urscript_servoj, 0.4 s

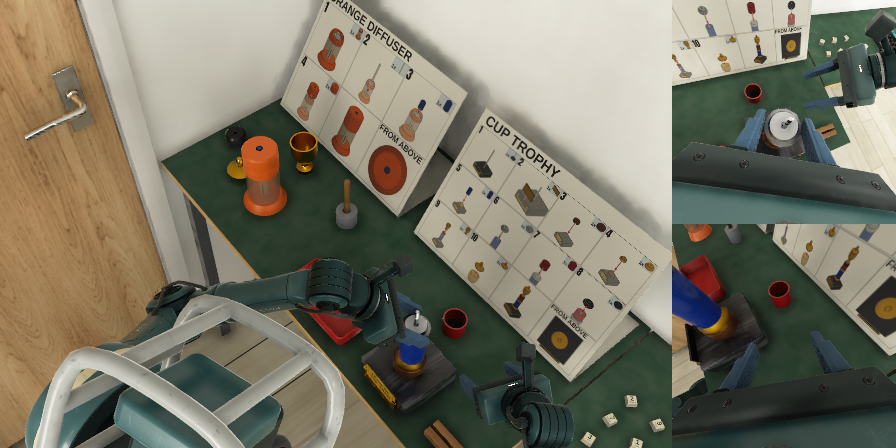R joints 29 30 -29 101 -122 66 -23, 534 -107 837, 43 59 -68, 81 -58 0, 71. L joints 46 23 -45 116 -136 84 18, 489 18 937, 48 -47 -74, -70 -72 0, 49. Torso joints 346. Base. Camera -76 -254 2021, 48 37 -80, 61 -79 0
servoj([0.5020, 0.5215, -0.5092, 1.7572, -2.1263, 1.1547, -0.3935]) # right
rq_move(89) # right
servoj([0.8069, 0.4072, -0.7781, 2.0176, -2.3775, 1.4734, 0.3074]) # left
rq_move(140) # left
set_torso([0.346])
set_base([0.000, 0.000, 0.0000])

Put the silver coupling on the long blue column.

servoj([0.5026, 0.5210, -0.5092, 1.7549, -2.1254, 1.1544, -0.3948]) # right
servoj([0.7819, 0.4130, -0.7916, 2.0082, -2.3976, 1.4409, 0.2993]) # left
rq_move(164) # left
set_base([0.000, 0.000, -0.0002])
